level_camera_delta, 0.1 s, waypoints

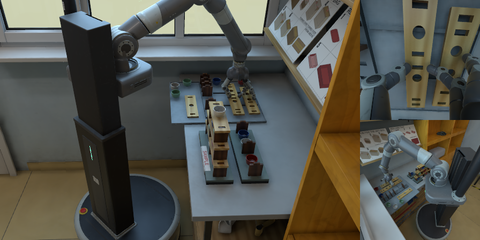R 311 968 1612, 0 100 0, 100 0 5, 33, tips 0 -31 174, 30 97 175, 0 25 176, -30 98 175. Base. Camera 1015, 1 58 82, 100 -1 0

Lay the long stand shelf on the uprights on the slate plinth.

R500500500501500499485t500521493i500498501m500470487r500496502 B500500500
